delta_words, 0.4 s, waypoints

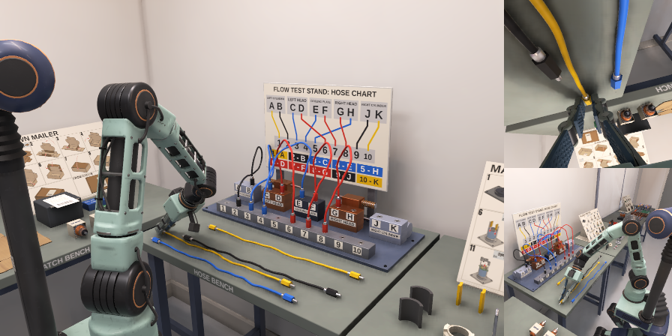R -298 547 1222, -55 67 49, -66 0 -75, 15. Base. Camera 572, -1 29 96, 100 4 0

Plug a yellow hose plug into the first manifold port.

R up 7 ccw 1 close 15 B500499500
